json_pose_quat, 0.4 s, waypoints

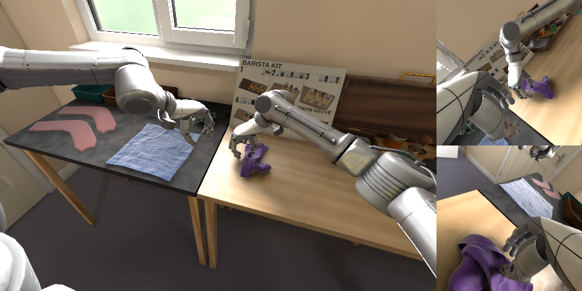R 677 90 29, 2 -10 -99, -17 98 -10, 24, tips 15 31 134, 25 71 135, 7 71 135, -11 43 71. L 556 214 177, 13 -8 -99, -87 48 -15, 34, tips 14 -26 134, 25 -76 135, 7 -76 135, -11 -43 71. Base. Head 17 41. Camera 136 27 548, 71 22 -66, 29 -96 0
{"right": {"position": [0.677, 0.090, 0.029], "rotation": [0.004, -0.087, 0.995, -0.050], "gripper": 0.024, "thumb": [0.015, 0.031, 0.134], "index": [0.025, 0.071, 0.135], "middle": [0.007, 0.071, 0.135], "ring": [-0.011, 0.043, 0.071]}, "left": {"position": [0.556, 0.214, 0.177], "rotation": [0.037, -0.506, 0.859, -0.065], "gripper": 0.034, "thumb": [0.014, -0.026, 0.134], "index": [0.025, -0.076, 0.135], "middle": [0.007, -0.076, 0.135], "ring": [-0.011, -0.043, 0.071]}, "base": [0.000, 0.000, 0.000], "head": [0.299, 0.722]}

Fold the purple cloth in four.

{"right": {"position": [0.677, 0.091, 0.029], "gripper": 0.019, "thumb": [0.015, 0.035, 0.133], "index": [0.025, 0.069, 0.135], "middle": [0.007, 0.069, 0.135]}, "left": {"rotation": [0.038, -0.503, 0.861, -0.067], "gripper": 0.033, "thumb": [0.015, -0.026, 0.134]}}
